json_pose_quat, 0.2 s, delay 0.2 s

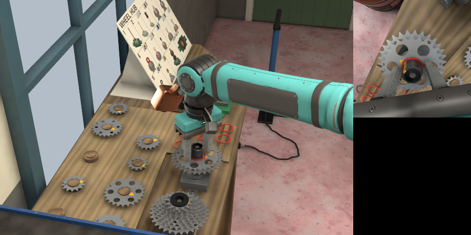R 557 -219 90, 0 0 -100, 62 78 0, 50. Base. Camera 262 747 896, 28 -77 -57, -94 -34 0
{"arm": {"position": [0.557, -0.219, 0.090], "rotation": [0.001, 0.329, 0.944, 0.001], "gripper": 0.050}, "base": [0.000, 0.000, 0.000]}

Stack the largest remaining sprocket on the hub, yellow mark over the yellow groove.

{"arm": {"position": [0.573, -0.205, 0.133], "rotation": [0.003, 0.296, 0.955, 0.005], "gripper": 0.110}}
